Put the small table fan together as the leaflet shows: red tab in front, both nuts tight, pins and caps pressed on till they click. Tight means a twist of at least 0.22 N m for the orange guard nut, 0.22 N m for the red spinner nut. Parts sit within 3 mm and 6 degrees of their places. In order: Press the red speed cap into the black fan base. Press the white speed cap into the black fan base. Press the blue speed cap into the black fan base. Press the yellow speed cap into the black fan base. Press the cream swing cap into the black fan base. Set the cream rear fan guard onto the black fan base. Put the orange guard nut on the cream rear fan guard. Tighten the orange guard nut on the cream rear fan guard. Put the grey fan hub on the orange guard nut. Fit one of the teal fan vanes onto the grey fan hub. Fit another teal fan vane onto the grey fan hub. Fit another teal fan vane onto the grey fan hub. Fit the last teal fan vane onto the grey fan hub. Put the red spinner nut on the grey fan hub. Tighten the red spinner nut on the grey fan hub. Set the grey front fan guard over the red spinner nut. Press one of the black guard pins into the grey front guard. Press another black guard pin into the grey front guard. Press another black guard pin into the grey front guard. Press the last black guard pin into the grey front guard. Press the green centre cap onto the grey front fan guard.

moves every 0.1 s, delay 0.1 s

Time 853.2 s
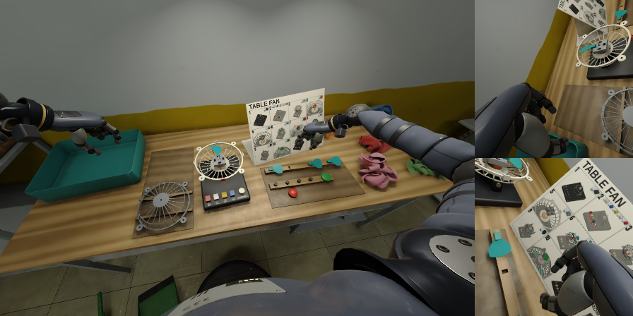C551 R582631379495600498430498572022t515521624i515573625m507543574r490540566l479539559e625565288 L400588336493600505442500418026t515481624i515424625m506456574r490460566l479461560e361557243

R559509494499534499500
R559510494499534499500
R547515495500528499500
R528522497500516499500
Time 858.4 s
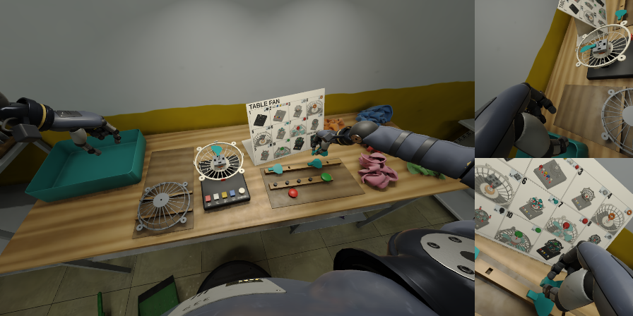C551 R582632372495600500482499598001t517534623i518557625m507545563r490543556l478542550e628561281 L400588336493600505442500418026t515481624i515424625m506456574r490460566l479461560e361557243

R437488494499498499500
R437488494
R437489494500498499500
R437490494e474514535
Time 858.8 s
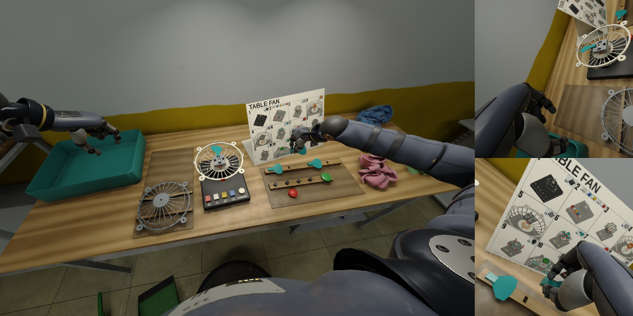C551 R555626369497600500480500598001t517534624i518557625m507545563r490543556l478542550e622567293 L400588336493600505442500418026t515481624i515424625m506456574r490460566l479461560e361557243

R437491494500498499500t500519492
R437491494i502483491
R437493493500498499500t496496502i497507503m500499511r500497510l501497509
R437494493t498501501i498502501
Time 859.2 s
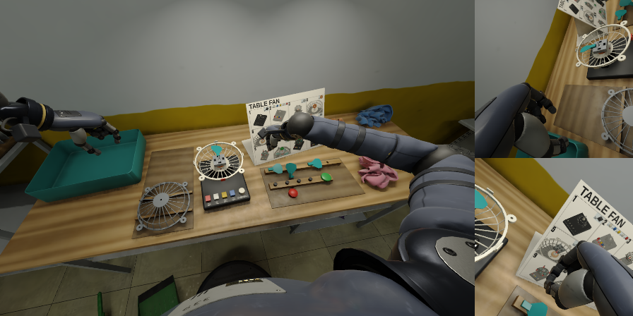C551 R525621366498600500477500597000t517541622i518550622m507545563r490543556l478542551e604575312 L400588336493600505442500418026t515481624i515424625m506456574r490460566l479461560e361557243

R437495494500499499500t500512496i501491496m500500506r500499506l501498505e449508533
R437495494500498499500t500501500i500501500m500500503r500500503l500500503e446505530
R438497494t501510497i502491497m500500499r500500499l500501499e444505525
R443501494500498499500t500499501i500502501m500500502r500500502l500500501e447506519
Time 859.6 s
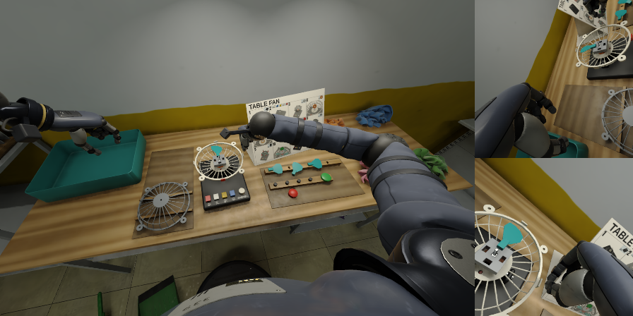C551 R501620364499600500475500597000t516542623i517553623m507544572r490540564l479539558e587578322 L400588336493600505442500418026t515481624i515424625m506456574r490460566l479461560e361557243

R461512496t501510497i501491497m500500499r500500499l500500499
R482521497t499496501i499502501m500500502r500500501l500500501
R496517499t500506498i500495498m499500500r500500499
Rt500496501i500502501m500500502r500500501
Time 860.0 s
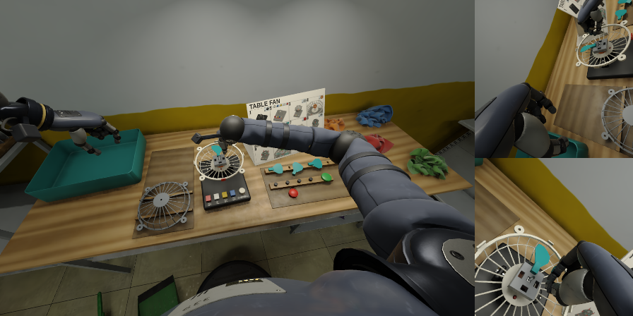C551 R484624362501600500474501596000t515542623i517553624m507543573r490540565l478539558e571581327 L400588336493600505442500418026t515481624i515424625m506456574r490460566l479461560e361557243

Rt501505498i501496498m500500499r500501500
Rt501512495i502489495m500500497r500500497l501500497
R502499500t502516494i503485494r500500497
R513494499500497499500t502518493i503484493m500500497r500500497
